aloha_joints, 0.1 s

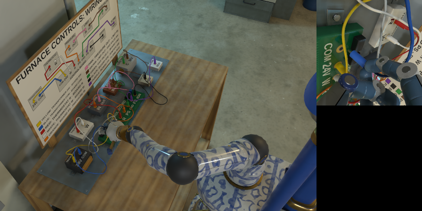R joints -59 63 -62 109 -39 -17 97, 681 44 918, 76 -24 -60, 58 -17 80, 12, tips 0 28 102, 7 -2 141, -7 -2 141. Torso joints 538. Base. Camera 138 685 2071, 26 -58 -77, -91 -41 1
[-1.025, 1.106, -1.082, 1.902, -0.681, -0.292, 1.688, 0.08, 0.000, 0.028, 0.102, 0.007, -0.002, 0.141, -0.007, -0.002, 0.141, 0.538, 0.000, 0.000, 0.000]

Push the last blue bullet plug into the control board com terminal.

[-1.034, 1.117, -1.088, 1.914, -0.665, -0.304, 1.685, 0.10, 0.000, 0.029, 0.102, -0.008, -0.003, 0.133, 0.008, -0.004, 0.132, 0.538, 0.000, 0.000, 0.000]
